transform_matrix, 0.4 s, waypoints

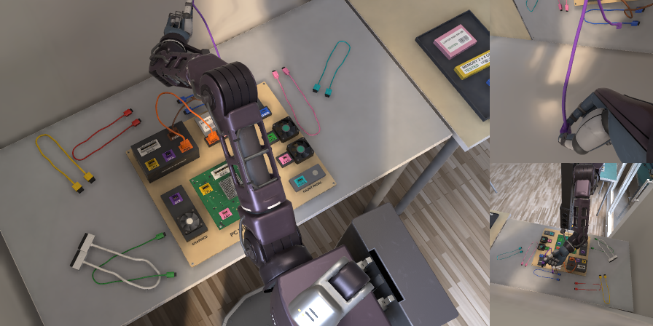R -21 -762 441, -56 -74 39, -16 -36 -92, 6, tips 12 26 104, 13 51 105, 6 38 53, -8 36 47, -18 35 43. Base. Camera 298 88 1583, -20 -34 -92, -90 44 3
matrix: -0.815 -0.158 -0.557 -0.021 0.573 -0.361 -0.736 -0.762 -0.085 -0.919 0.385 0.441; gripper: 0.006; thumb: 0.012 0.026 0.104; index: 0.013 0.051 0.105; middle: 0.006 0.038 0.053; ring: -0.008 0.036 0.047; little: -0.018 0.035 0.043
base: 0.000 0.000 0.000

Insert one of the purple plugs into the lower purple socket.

matrix: -0.865 -0.415 -0.283 0.051 0.376 -0.161 -0.913 -0.744 0.333 -0.896 0.295 0.401; gripper: 0.000; thumb: 0.013 0.034 0.102; index: 0.014 0.042 0.102; ring: -0.008 0.036 0.048; little: -0.018 0.034 0.043
